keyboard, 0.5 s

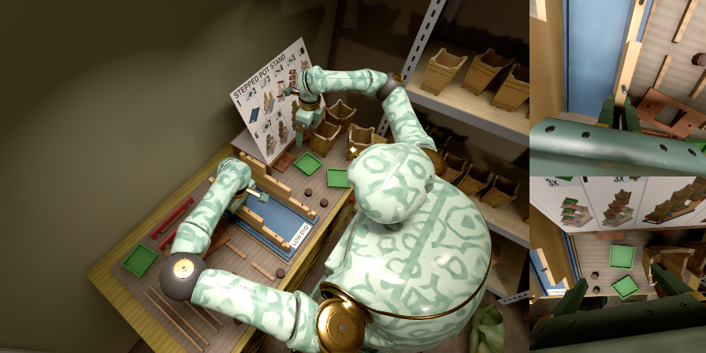R 123 727 699, 0 100 -1, 46 0 89, 110. L -101 813 445, 0 100 5, -61 4 -79, 14. Base. Camera 1739, -2 82 57, 100 3 0

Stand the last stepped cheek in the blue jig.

L> f4 s4 x13
